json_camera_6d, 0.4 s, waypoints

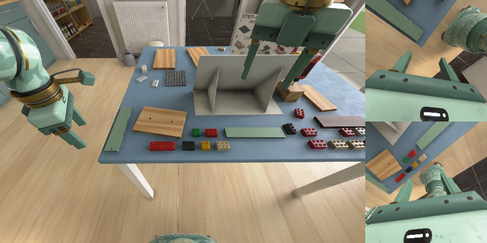R 177 -95 292, 0 64 77, 90 33 -28, 71. L -275 29 369, 0 64 77, 41 70 -58, 71. Base. Head 0 50. Camera 482, 0 -64 -77
{"right": {"position": [0.177, -0.095, 0.292], "rotation": [0.431, -0.691, 0.580, 0.902, 0.328, -0.280], "gripper": 0.071}, "left": {"position": [-0.275, 0.029, 0.369], "rotation": [0.912, -0.319, 0.259, 0.411, 0.702, -0.582], "gripper": 0.071}, "base": [0.000, 0.000, 0.000], "head": [-0.001, 0.874]}

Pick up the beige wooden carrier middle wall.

{"right": {"position": [0.177, -0.095, 0.292], "rotation": [0.431, -0.691, 0.580, 0.902, 0.328, -0.280], "gripper": 0.071}, "left": {"position": [-0.275, 0.029, 0.369], "rotation": [0.912, -0.318, 0.260, 0.411, 0.702, -0.582], "gripper": 0.071}, "base": [0.008, -0.123, -0.002], "head": [-0.002, 0.874]}
